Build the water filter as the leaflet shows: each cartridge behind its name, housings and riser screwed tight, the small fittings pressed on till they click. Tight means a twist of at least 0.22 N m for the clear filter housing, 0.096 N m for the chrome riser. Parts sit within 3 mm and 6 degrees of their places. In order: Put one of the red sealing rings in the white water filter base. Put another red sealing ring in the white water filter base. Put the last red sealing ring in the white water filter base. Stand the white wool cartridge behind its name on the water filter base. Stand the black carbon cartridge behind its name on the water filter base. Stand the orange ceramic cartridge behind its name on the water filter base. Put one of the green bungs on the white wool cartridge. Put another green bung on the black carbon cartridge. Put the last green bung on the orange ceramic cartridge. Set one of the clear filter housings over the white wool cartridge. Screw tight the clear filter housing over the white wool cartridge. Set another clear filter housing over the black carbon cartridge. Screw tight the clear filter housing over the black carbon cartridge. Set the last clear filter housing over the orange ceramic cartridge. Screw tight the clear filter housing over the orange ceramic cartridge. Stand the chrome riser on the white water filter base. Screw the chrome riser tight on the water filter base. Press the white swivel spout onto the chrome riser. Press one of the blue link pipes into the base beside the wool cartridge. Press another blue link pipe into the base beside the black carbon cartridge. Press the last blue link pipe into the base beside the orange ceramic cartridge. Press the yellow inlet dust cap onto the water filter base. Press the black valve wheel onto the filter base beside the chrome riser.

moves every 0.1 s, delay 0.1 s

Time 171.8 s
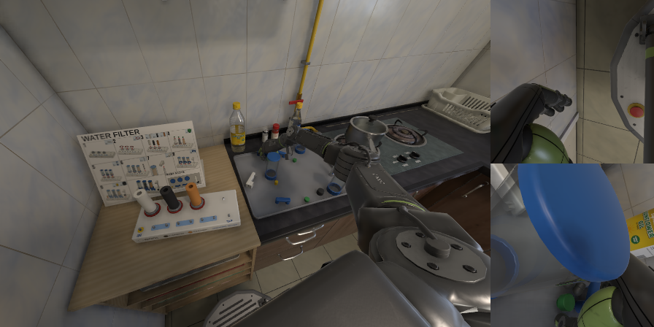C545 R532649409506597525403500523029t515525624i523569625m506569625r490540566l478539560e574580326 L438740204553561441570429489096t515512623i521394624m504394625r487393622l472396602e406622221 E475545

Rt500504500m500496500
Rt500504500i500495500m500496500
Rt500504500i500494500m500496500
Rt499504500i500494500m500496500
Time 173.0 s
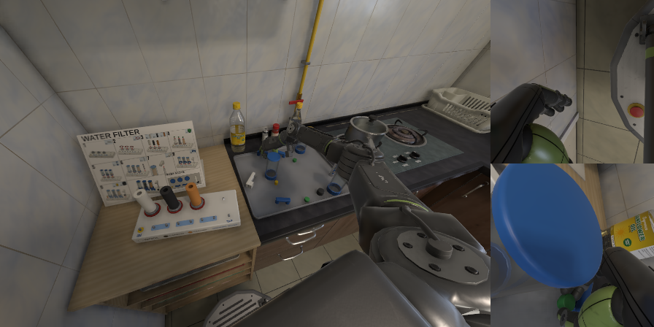C545 R532641408506597525402500522015t515532624i524560625m506562625r490540561l479540555e579575326 L438740204553561441570429489096t515512623i521394624m504394625r487393622l472396602e406621221 E475545

R491445493r500500497l500500498e513475500
R486446490500498500500t502510497l500500498e510477500
R479448486500497501500t502511497r500501498l500501498e507480500
R473453482500497501500t502512496i499494498m500494498e503481502
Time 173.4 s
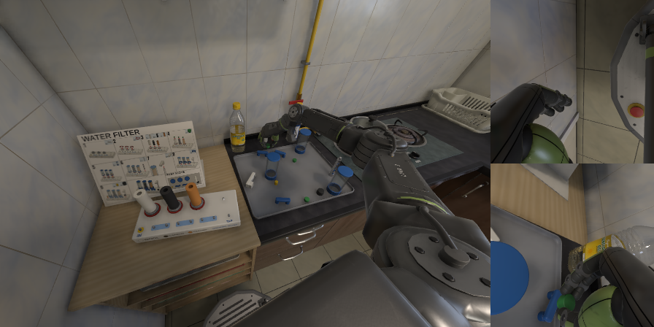C545 R528622406505596526402500520015t515532624i524560625m506562625r490540559l479540553e583567326 L438740204553561441570429489096t515512623i521394624m504394625r487393622l472396602e406622221 E475545

R467459477500497500500r500501499l500501499
R462466473500497500500t501512496r499501499l500501499
R457474471500497500500
R455481470499497500500t501513496i498493498r500501499
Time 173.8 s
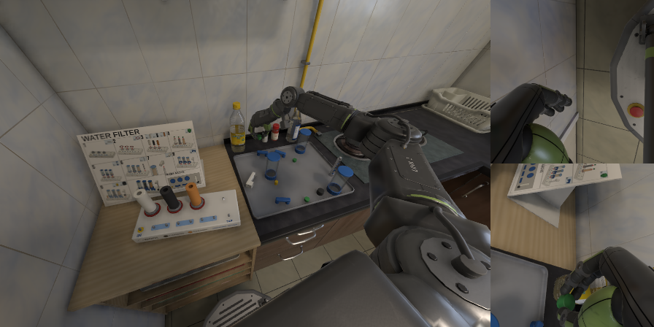C545 R513603396504596527401500515014t516532624i524560625m507562625r490541557l478541551e583559327 L438740204553561441570429489096t515512623i521394624m504394625r487393622l472396602e406621221 E475545

R454488469499496500500r500502499
R453492468500497500500t502513496m499493497e484494507
R453496468500497500500e482494507
R453498468500497501500
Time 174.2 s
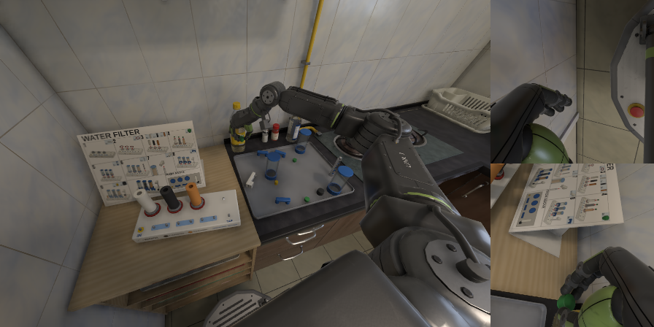C545 R493599383503596526401500511014t516532624i523560626m506562625r490543556l478541551e576556330 L438740204553561441570429489096t515512623i521394624m504394625r487393622l472396602e406622221 E475545

R453500467500497500500
R454499467500497500500
R453498468500497500500e468496508
R454499468e465494507
